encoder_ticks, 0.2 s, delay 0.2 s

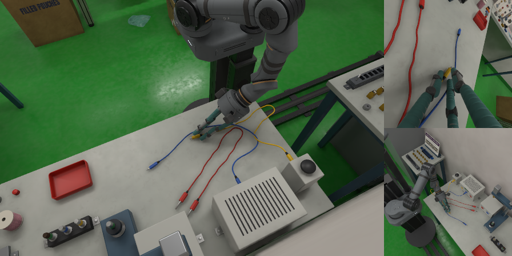R joints -58 -55 61 123 129 -52 109, 243 373 22, 73 -7 -68, 68 -7 73, 25. Torso joints 824. Base. Camera 425 791 815, -18 -49 -86, -92 40 -4
1386,1418,2743,3452,3518,1455,3291,25,824,0,0,2048

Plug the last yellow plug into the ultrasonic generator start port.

1386,1418,2750,3446,3515,1459,3293,0,823,0,0,2048
